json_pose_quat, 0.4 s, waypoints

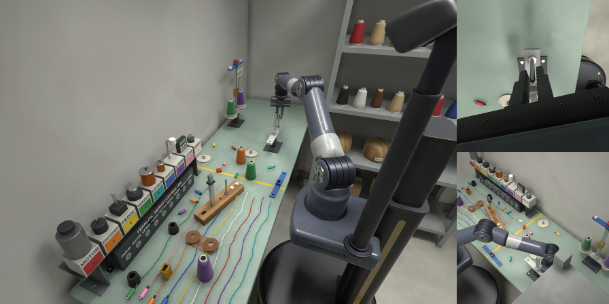R 387 -541 165, -1 0 -100, -97 -23 1, 14. Base. Camera 125 785 830, 34 -75 -57, -92 -40 -2
{"arm": {"position": [0.387, -0.541, 0.165], "rotation": [0.004, 0.785, -0.620, -0.003], "gripper": 0.014}, "base": [0.000, 0.000, 0.000]}

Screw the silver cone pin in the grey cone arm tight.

{"arm": {"rotation": [0.003, 0.817, -0.577, -0.003], "gripper": 0.000}}
